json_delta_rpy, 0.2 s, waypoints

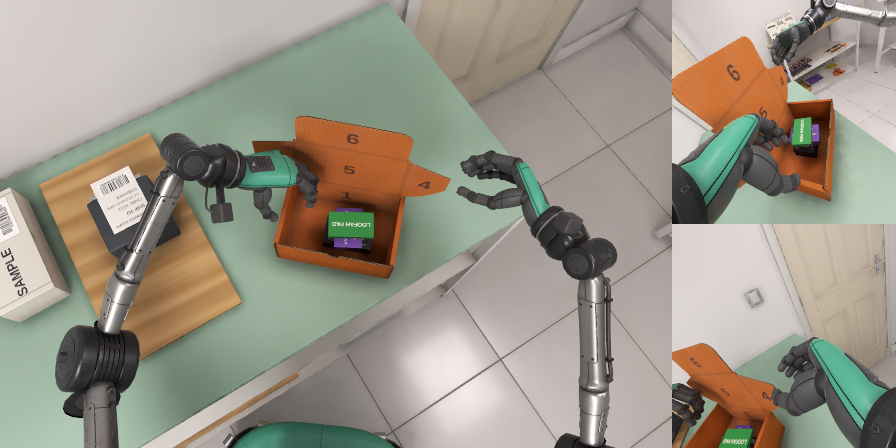R 643 -199 197, 19 88 -44, 98 -15 13, 27, tips 14 26 124, 21 68 125, 3 68 125, -13 69 122, -27 71 109. L 586 90 140, -16 -23 -96, -49 86 -12, 51, tips 15 -13 125, 21 -78 125, 4 -80 125, -13 -80 122, -27 -79 110. Base. Camera 256 0 962, 35 1 -94, 9 -100 2

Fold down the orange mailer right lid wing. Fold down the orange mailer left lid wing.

{"right": {"position": {"x": -0.1, "y": 0.3, "z": 0.1}, "thumb": {"thumb_x": 0.1, "thumb_y": -0.2, "thumb_z": 0.0}, "index": {"index_x": 0.0, "index_y": -0.3, "index_z": -0.3}, "middle": {"middle_x": 0.0, "middle_y": 0.1, "middle_z": 0.0}, "ring": {"ring_x": 0.0, "ring_y": 0.5, "ring_z": -0.3}, "little": {"little_x": -0.1, "little_y": -0.2, "little_z": 0.0}}, "left": {"position": {"x": 3.3, "y": 21.5, "z": 6.0}, "rotation": {"roll": -3.3, "pitch": 3.2, "yaw": 8.9}, "grip": 0.35, "thumb": {"thumb_x": 0.0, "thumb_y": -10.0, "thumb_z": 0.0}, "index": {"index_x": 0.0, "index_y": 7.0, "index_z": 0.0}, "middle": {"middle_x": 0.0, "middle_y": 12.0, "middle_z": 0.0}, "ring": {"ring_x": 0.0, "ring_y": 11.0, "ring_z": 0.0}, "little": {"little_x": -1.0, "little_y": 8.0, "little_z": -1.0}}, "base": {"forward": 0.1, "left": 0.1, "turn_left": 0.0}}
